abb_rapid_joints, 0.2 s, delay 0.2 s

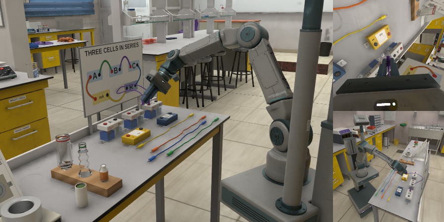R joints 10 30 33 89 32 53 -6, 593 277 150, 4 70 -71, -11 71 70, 10. Torso joints 314. Base. Camera -609 926 530, 81 -51 -30, -54 -84 -2
MoveAbsJ [10.4,30.4,33.4,88.7,32.4,52.8,-5.6], vmax, fine, tool0;
g_MoveTo 10.0;
Set_torso [313.9];
Set_base [0.0,0.0,0.0];

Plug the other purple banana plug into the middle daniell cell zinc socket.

MoveAbsJ [2.9,25.0,26.4,92.9,20.2,27.4,-12.2], vmax, fine, tool0;
g_MoveTo 0.5;
Set_base [-0.1,0.0,0.0];
